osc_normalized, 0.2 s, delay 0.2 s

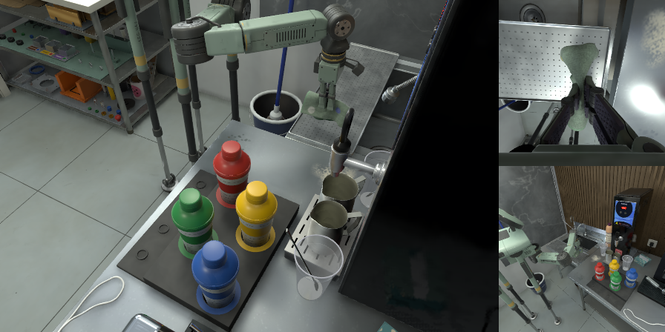R 646 -62 897, 5 2 -100, 23 -97 -1, 6. Base. Camera 1009 -908 1578, -42 54 -73, 79 61 0

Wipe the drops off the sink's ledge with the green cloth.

[0.247, 0.072, 0.031, -0.025, -0.132, 0.161, 0.93, 0.000, 0.000, 0.000]
